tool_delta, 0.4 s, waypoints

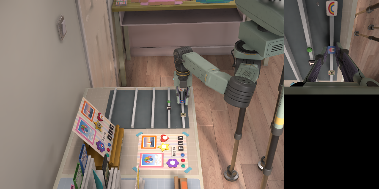R 138 1003 1294, -1 100 -2, 100 0 -6, 23. Base. Camera 1031, -3 60 80, 100 6 0

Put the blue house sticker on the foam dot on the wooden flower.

R497502501500518500498 B500500500
